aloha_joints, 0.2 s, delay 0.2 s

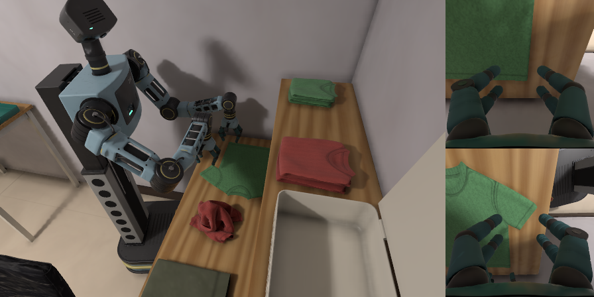R joints 56 24 -78 102 -121 94 90, 396 -33 109, -1 0 -100, -96 26 1, 54, tips 19 -34 131, 19 36 132, -19 36 132, -19 -36 132. L joints 26 -4 -9 81 0 -107 -5, 510 156 74, 0 0 -100, -96 27 0, 54, tips 19 34 131, 19 -36 132, -19 -36 132, -19 36 132. Torso joints 760. Base. Camera 494 -855 921, -2 74 -67, 100 -1 -5
[0.449, -0.075, -0.165, 1.413, 0.006, -1.867, -0.085, 0.48, 0.019, 0.034, 0.131, 0.019, -0.036, 0.132, -0.019, -0.036, 0.132, -0.019, 0.036, 0.132, 0.971, 0.410, -1.358, 1.788, -2.108, 1.637, 1.565, 0.48, 0.019, -0.034, 0.131, 0.019, 0.036, 0.132, -0.019, 0.036, 0.132, -0.019, -0.036, 0.132, 0.760, 0.000, 0.000, 0.000]

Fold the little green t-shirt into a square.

[0.447, -0.070, -0.162, 1.373, 0.009, -1.824, -0.090, 0.29, 0.019, 0.023, 0.131, 0.019, -0.022, 0.131, -0.019, -0.022, 0.131, -0.019, 0.022, 0.131, 0.942, 0.405, -1.386, 1.742, -2.145, 1.584, 1.544, 0.30, 0.019, -0.024, 0.130, 0.019, 0.023, 0.130, -0.019, 0.023, 0.130, -0.019, -0.023, 0.130, 0.760, 0.000, 0.000, 0.000]
